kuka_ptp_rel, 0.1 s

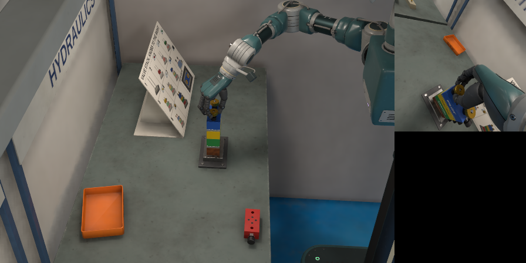R joints 82 43 -85 104 63 -60 36, 582 -49 215, 0 0 -100, 87 50 0, 22, tips 15 28 124, 24 64 125, 6 66 125, -9 40 58, -21 40 53. Torso joints 800. Base. Camera 509 1411 1334, 7 -77 -64, -100 -8 -1

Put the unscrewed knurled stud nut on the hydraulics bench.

PTP_REL {A1 0.12, A2 0.00, A3 0.08, A4 0.00, A5 0.15, A6 -0.12, A7 -0.06}
GRIP(6.9)
